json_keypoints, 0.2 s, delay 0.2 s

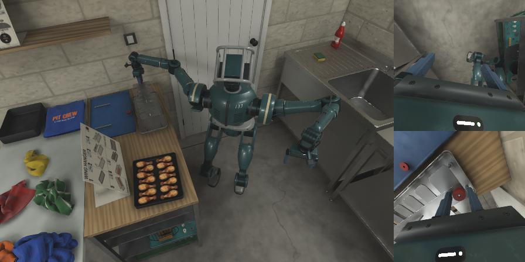R -138 -747 980, 1 0 -100, -97 -25 -1, 37. L 351 411 1026, 0 0 -100, 0 -100 0, 110. Base. Camera 1111 195 1998, -63 -26 -73, -32 95 -6
{"right": {"points": [-138.9, -747.2, 1100.4, -110.3, -740.0, 980.7, -165.6, -754.2, 980.2]}, "left": {"points": [351.4, 410.8, 1146.3, 351.5, 345.8, 1026.3, 351.4, 475.8, 1026.3]}, "base": [0.0, 0.0, 0.000]}

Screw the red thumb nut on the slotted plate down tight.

{"right": {"points": [-138.8, -747.5, 1100.2, -126.0, -721.4, 980.3, -149.8, -773.2, 980.1]}, "left": {"points": [351.4, 410.6, 1146.4, 351.5, 345.6, 1026.4, 351.4, 475.6, 1026.4]}, "base": [-0.1, -0.2, 0.000]}
